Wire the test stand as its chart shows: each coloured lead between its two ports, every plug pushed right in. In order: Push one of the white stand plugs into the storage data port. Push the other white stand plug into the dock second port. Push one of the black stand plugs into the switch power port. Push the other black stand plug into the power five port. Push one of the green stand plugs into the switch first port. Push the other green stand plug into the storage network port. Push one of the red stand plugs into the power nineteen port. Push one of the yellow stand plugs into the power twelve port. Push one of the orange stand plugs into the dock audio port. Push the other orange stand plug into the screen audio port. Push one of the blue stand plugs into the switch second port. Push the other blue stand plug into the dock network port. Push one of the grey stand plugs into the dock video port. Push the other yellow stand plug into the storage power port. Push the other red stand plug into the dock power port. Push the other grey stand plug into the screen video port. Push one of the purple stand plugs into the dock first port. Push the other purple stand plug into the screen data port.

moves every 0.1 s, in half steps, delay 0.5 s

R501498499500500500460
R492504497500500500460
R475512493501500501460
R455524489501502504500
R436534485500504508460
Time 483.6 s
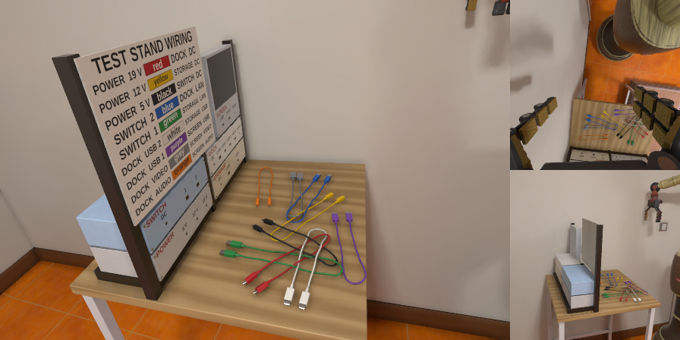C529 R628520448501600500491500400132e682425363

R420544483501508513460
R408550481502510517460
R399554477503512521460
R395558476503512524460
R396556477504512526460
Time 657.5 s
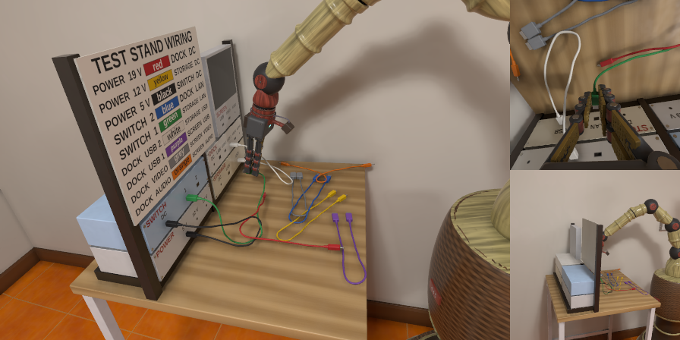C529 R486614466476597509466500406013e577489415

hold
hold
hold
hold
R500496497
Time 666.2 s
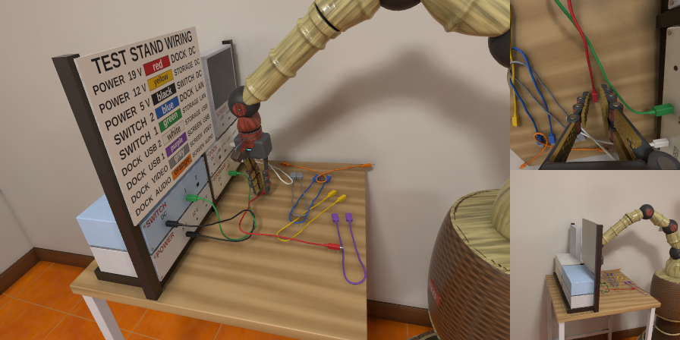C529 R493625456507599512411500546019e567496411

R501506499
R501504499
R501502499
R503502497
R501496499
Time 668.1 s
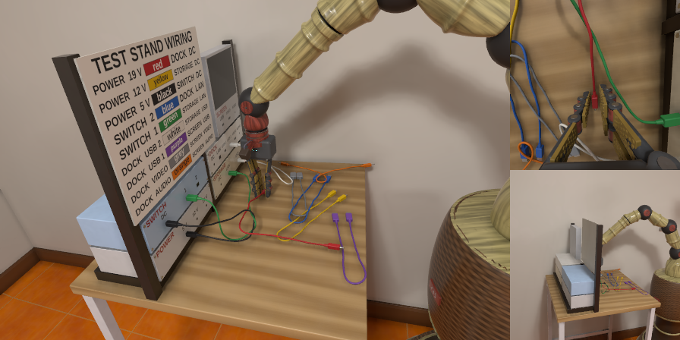C529 R494630456501600501408500540014e568497415

R500484497
R500466494
R496442487
R493426477
R481418464500494500500
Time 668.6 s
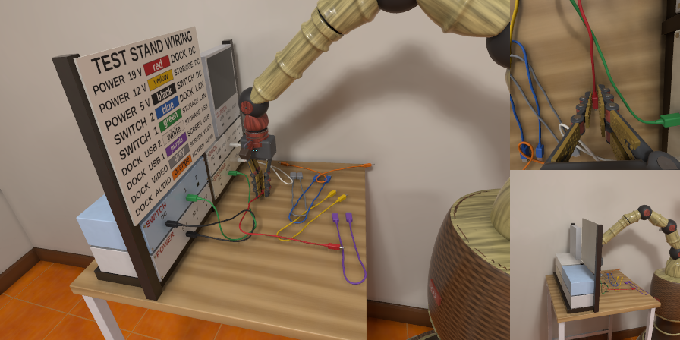C529 R494630456501600501408500540010e568497415

R472418450501484499500
R469436447506466497500
R469458450507450499500
R471480456507440499500
R475490460508436500500
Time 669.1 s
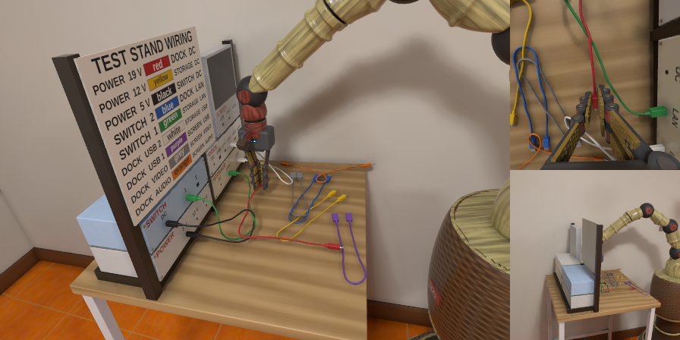C529 R493620454500600502408499540010e571493412

R479498462508436500500
R482502462510436502500
R482506465508436503500
R483510466508436506500
R486516469508436506500
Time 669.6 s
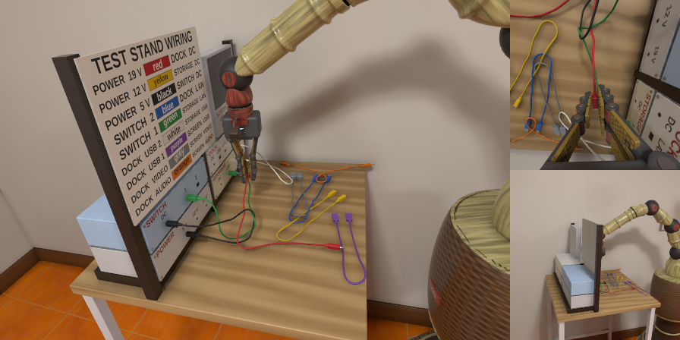C529 R484606441500600507400500501010e571488403

R488518468508436506500
R486522469505438506500
R483522475504440507500
R480522480504446507500
R477520486504452507500
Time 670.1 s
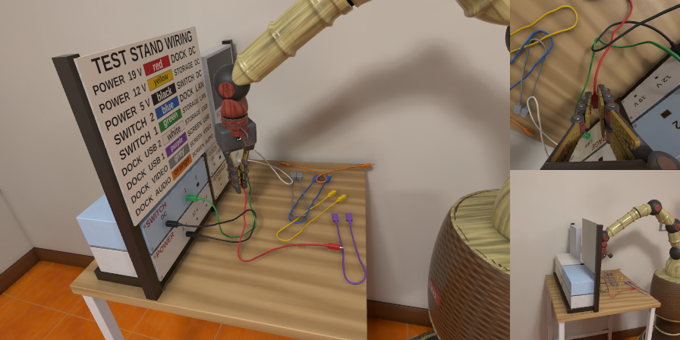C529 R478609432491599513416500446010e572487397

R473516494503460506500
R472512501503470506500
R476508506501482504500
R480506505
R487500504
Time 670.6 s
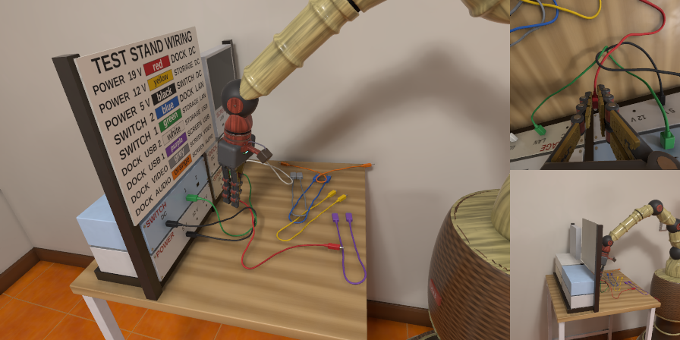C529 R473615425480597510455500411010e571489396

R496498501
hold
hold
hold
hold
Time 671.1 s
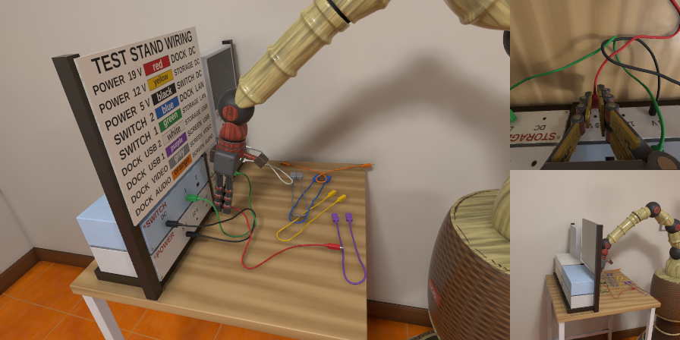C529 R467619426475597507473500404010e567492398

R501498501
hold
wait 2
R501496501500498500500
R497496503
R493498504500498500500
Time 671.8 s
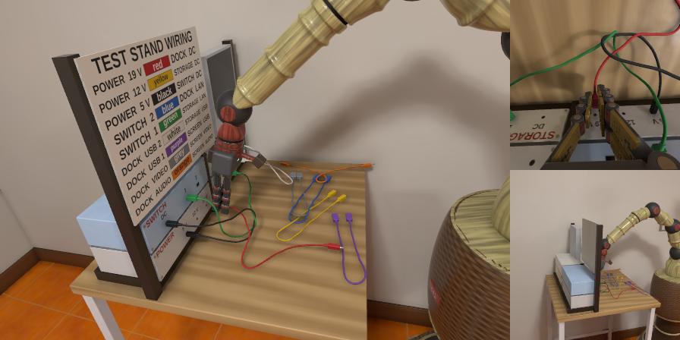C529 R466619426475597507472500404010e567492398

R491498505501498501500
R491498505
R494496503
R494496503
R494496503
R494498503
R491496502
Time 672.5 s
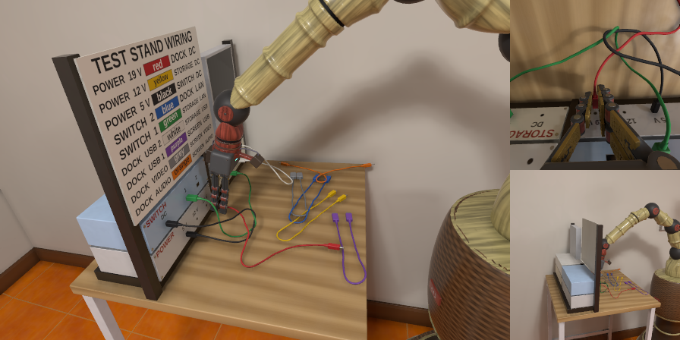C529 R465619427475597507474500403010e566493399

R490496504
R488494505
R487494504
R486494505
R486494505
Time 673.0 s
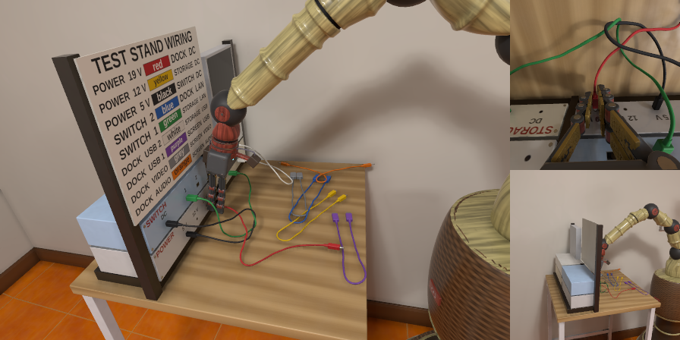C529 R463619428475597507474500403010e565494399

R484494506
R486492505
R486492505
R483492505
R481492506
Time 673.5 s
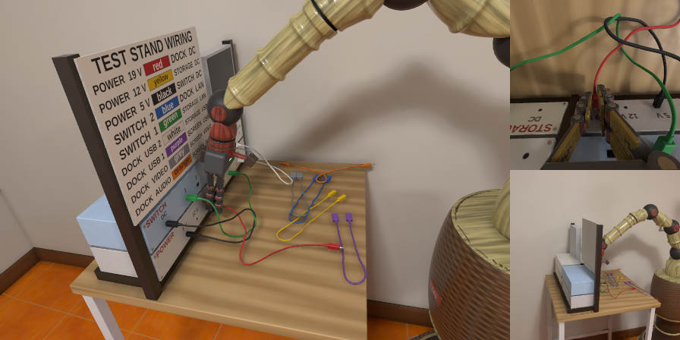C529 R461619428476597507474501403010e563496400

R477492507
R474492507
R500498500500500500500
R500496500501500504500
hold
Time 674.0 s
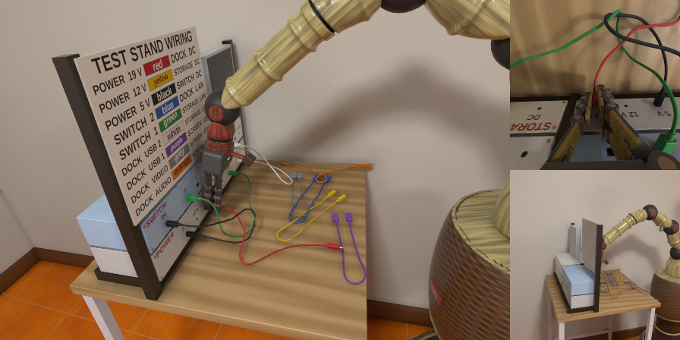C529 R461619428477597507474501403010e562497400

R499496501
R499496501
hold
R499496501500500503500
R500494500
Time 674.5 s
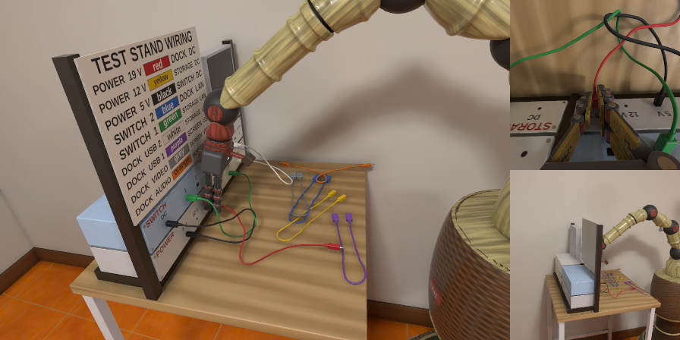C529 R461619428477597507474501403010e562496400

R501494501500500503500
hold
hold
R503494500501500501510
hold
hold
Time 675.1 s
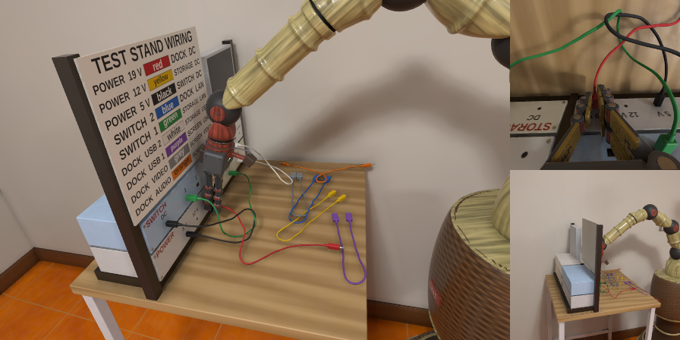C529 R461619428476597507474500403010e563496400

hold
hold
hold
hold
hold
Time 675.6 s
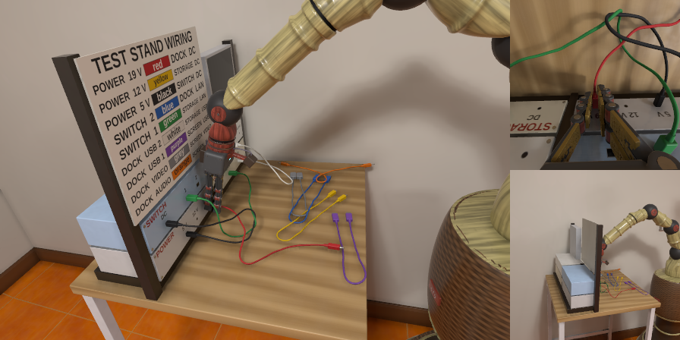C529 R461619428475597507475500403010e564495399

R504492499
R516476497500504500500
R534458496500512500500
R559448501500528500500
R580448506499548499500
R597456510497566497500
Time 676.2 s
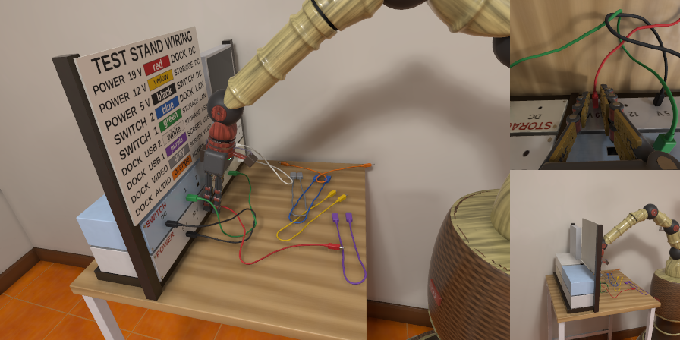C529 R461618428475596507474500403020e564495399

R605466513497578497500
R607478515497582497500
R601490514499584499500
R598504514497584497500
R597512515497584497500
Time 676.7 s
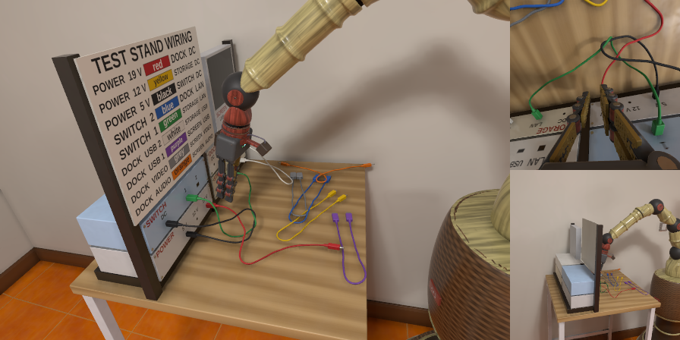C529 R477607429478597514445500416020e578484395

R593516517497584497500
R595520517497584497500
R595520517497584497500
R600522518499582499500
R605522519499582499500
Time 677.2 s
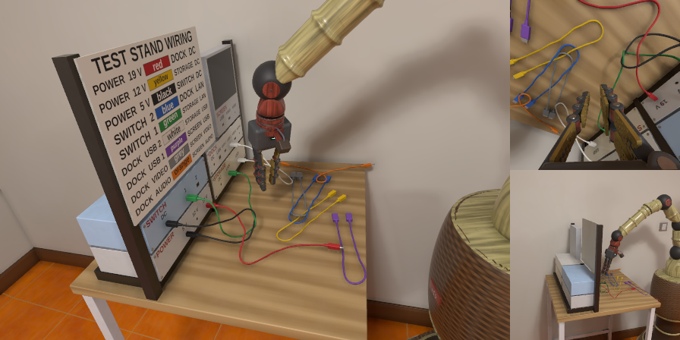C529 R502606432492597523403498475020e590478393

R605522519499576499500
R598524517499566499500
R586528515499550499500
R566534511499532499500
R545536508500518500500
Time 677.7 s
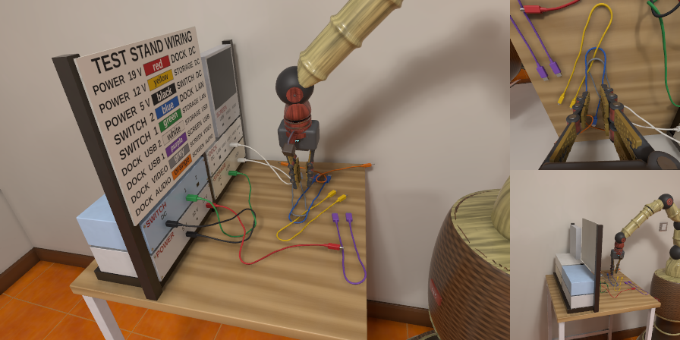C529 R527612437509597520412499547020e596477394

R522536504
R508526500501500499500
hold
R501500499
R503496500500500500500
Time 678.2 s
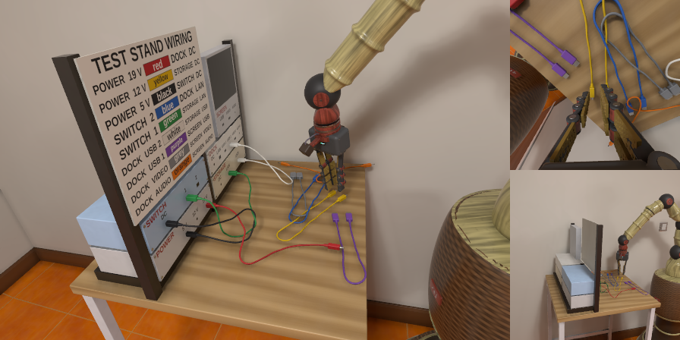C529 R547620440516598514437499578020e600477397

hold
R501500499
R501502499
R501506499
R503506500
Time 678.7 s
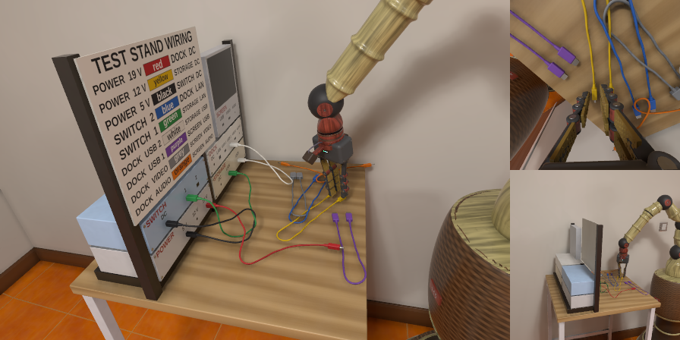C529 R548624440517598514437500578020e599479398

R504506499
R501506499500500500500
R501508499
R501506499
R501504499
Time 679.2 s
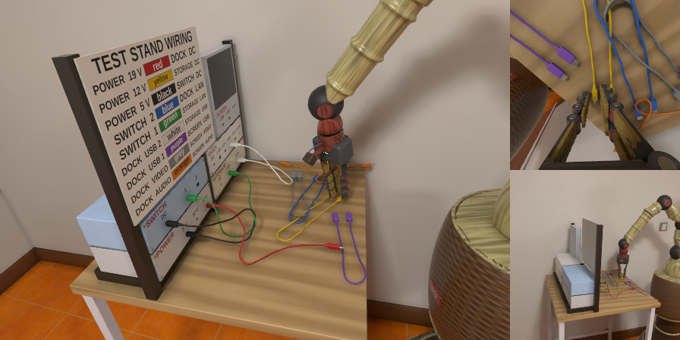C529 R548626440517598514438500578020e598479399

R501504499
R503504500
R503504500
R501498499
hold
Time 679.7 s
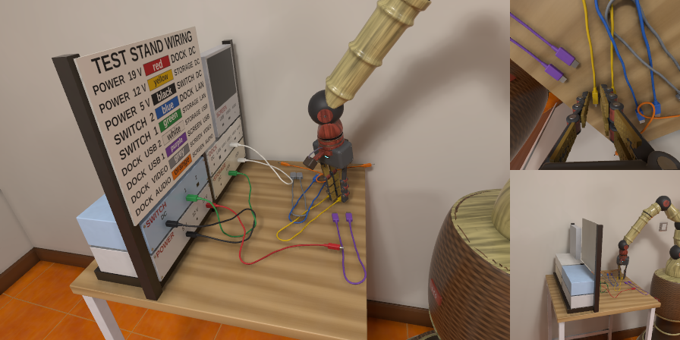C529 R548628440517597514438500578020e596480399

hold
hold
hold
R503498500
hold
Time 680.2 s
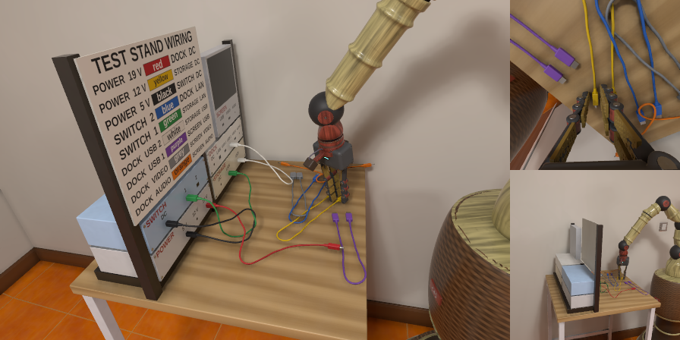C529 R548629440517598514438500578020e596481400

hold
R501498499500500500480
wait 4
R501496499
hold
hold
R500496500
R499484499
R496470496
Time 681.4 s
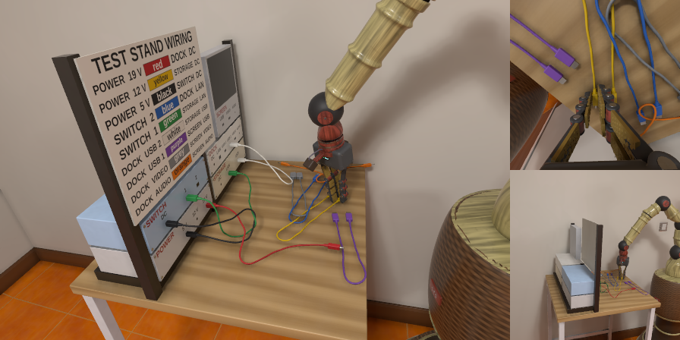C529 R548629440517597514438500578011e596481400

R485454484500492500500
R472446471501480501500
R457438458503464503500
R443434449504452504500
R438434445503444506500
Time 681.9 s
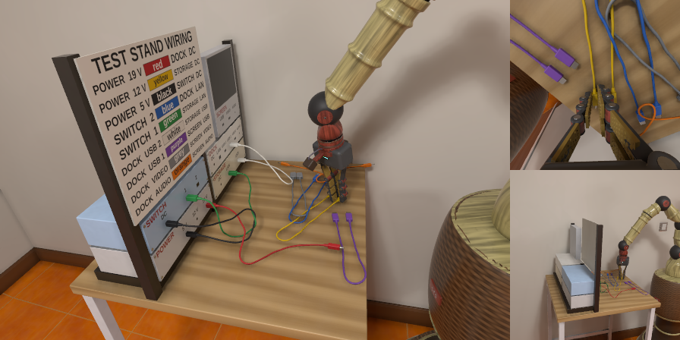C529 R547627440517598514438500578010e597480399

R438438448501440507500
R434446457500438508500
R431452465500438508500
R428460473500438508500
R426466477500438508500
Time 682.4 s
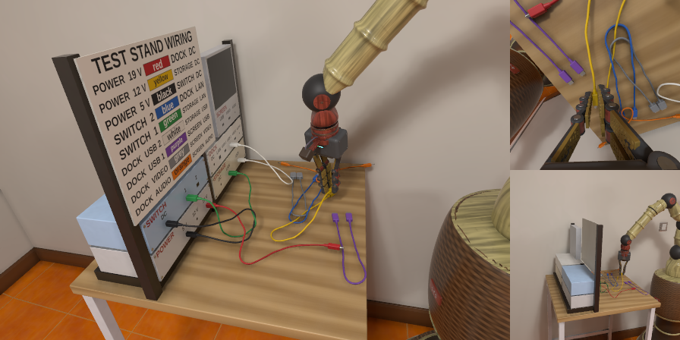C529 R537612430510597521418496557010e604474390

R426470480498436510500
R425470482498436510500
R424470484495438510500
R424474487494438508500
R417480491494438508500
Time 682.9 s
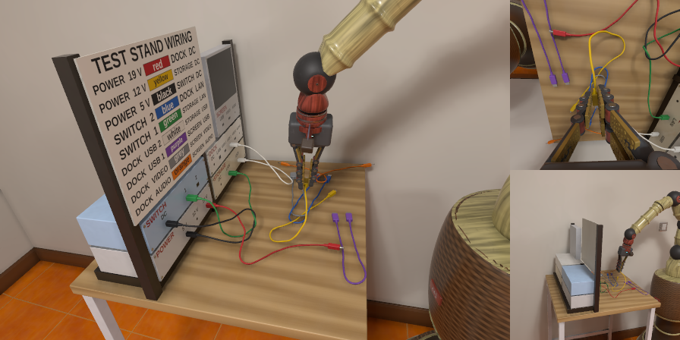C529 R519600420492597522401490505010e607472386

R414490497494438508500
R409502501494438508500
R408516505494438508500
R412538506493440507500
R419554503493444507500
